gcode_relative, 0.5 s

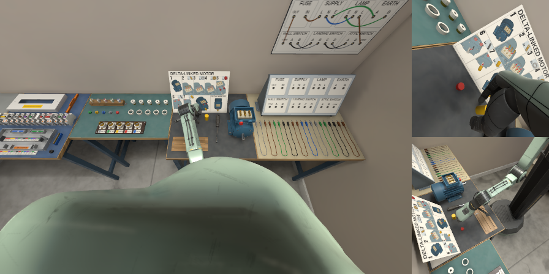R 650 264 80, 10 -35 -93, 89 44 -7, 21, tips 20 28 149, 20 84 150, 8 53 89, -13 49 79. Base. Camera 92 21 914, 46 15 -88, 31 -95 0

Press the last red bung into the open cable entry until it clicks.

G91 G1 X3.3 Y9.1 Z-3.5 A5.8 B1.7 C-2.3 S21.1
